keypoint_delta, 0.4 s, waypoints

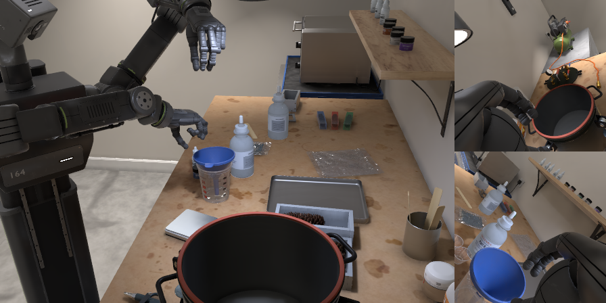R -103 471 1021, 25 95 18, 77 -31 56, 35, tips 12 16 104, 20 63 105, 5 63 105, -8 34 56, -18 33 50. L -59 231 850, -3 96 -28, -45 24 86, 35, tips 12 -16 104, 20 -63 105, 5 -63 105, -8 -33 55, -18 -33 50. Camera 1575, -1 44 90, 100 3 0

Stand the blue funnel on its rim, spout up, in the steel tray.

R478543498548486526523479509t500507500i500493500m500493500r500501500l500501500 L500500500498501504502499496t500500500i500501500m500500500r500500501l500500500
